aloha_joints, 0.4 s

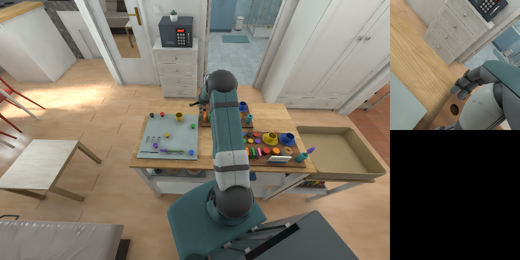R joints 19 53 89 1 -1, 691 -197 898, 1 -1 -100, 95 -31 2, 60, tips 15 10 124, 21 84 125, 5 84 125. Torso joints 700. Base. Head -24 53. Camera 8 143 1644, 55 -24 -80, -40 -91 0
[0.325, 0.924, 1.545, 0.010, -0.012, 0.62, 0.015, 0.010, 0.124, 0.021, 0.084, 0.125, 0.005, 0.084, 0.125, 0.700, 0.000, 0.000, 0.000, -0.416, 0.920]

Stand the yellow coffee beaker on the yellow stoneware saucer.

[0.166, 0.916, 1.569, -0.010, -0.001, 0.62, 0.015, 0.010, 0.124, 0.021, 0.084, 0.125, 0.005, 0.084, 0.125, 0.700, 0.000, 0.000, 0.000, -0.416, 0.920]
